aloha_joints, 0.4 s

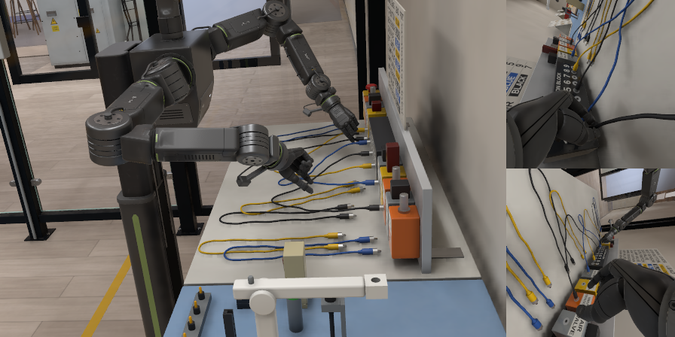R joints 110 105 -118 111 -52 49 64, 418 -402 171, 64 2 -76, 0 100 3, 20, tips 13 17 105, 13 62 106, 5 37 62, -8 34 55, -18 32 50. L joints 108 44 -146 107 -1 -11 59, 538 182 62, 48 13 -87, -26 96 -1, 0, tips 11 -31 105, 15 -43 106, 5 -37 55, -8 -35 49, -18 -34 44. Torso joints 779. Base. Camera 476 -1630 721, -13 92 -38, 99 10 -10
[1.879, 0.770, -2.547, 1.868, -0.018, -0.185, 1.029, 0.00, 0.011, -0.031, 0.105, 0.015, -0.043, 0.106, 0.005, -0.037, 0.055, -0.008, -0.035, 0.049, -0.018, -0.034, 0.044, 1.913, 1.834, -2.055, 1.940, -0.902, 0.854, 1.120, 0.24, 0.013, 0.017, 0.105, 0.013, 0.062, 0.106, 0.005, 0.037, 0.062, -0.008, 0.034, 0.055, -0.018, 0.032, 0.050, 0.779, 0.000, 0.000, 0.000]

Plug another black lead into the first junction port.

[1.890, 0.728, -2.553, 1.883, 0.046, -0.280, 1.068, 0.00, 0.014, -0.046, 0.100, 0.016, -0.028, 0.100, 0.005, -0.038, 0.053, -0.008, -0.036, 0.047, -0.018, -0.035, 0.043, 1.913, 1.833, -2.056, 1.938, -0.901, 0.854, 1.118, 0.24, 0.012, 0.016, 0.104, 0.013, 0.062, 0.106, 0.005, 0.037, 0.062, -0.008, 0.034, 0.055, -0.018, 0.032, 0.050, 0.779, 0.000, 0.000, 0.000]
